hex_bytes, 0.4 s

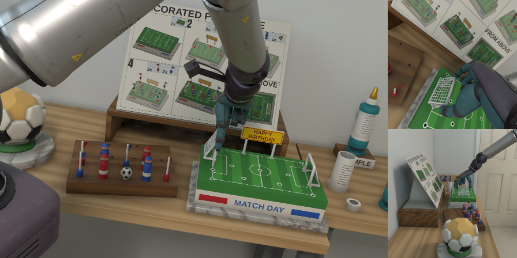R 116 401 889, -3 100 0, 6 0 100, 45, tips 15 6 124, 15 86 126, 7 45 62, -10 43 56, -22 41 51. Camera 540, 6 40 91, 99 -15 0

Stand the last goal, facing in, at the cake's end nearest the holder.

8068058677EF7D97EBB1C800800800800800800800800800800800800800800800
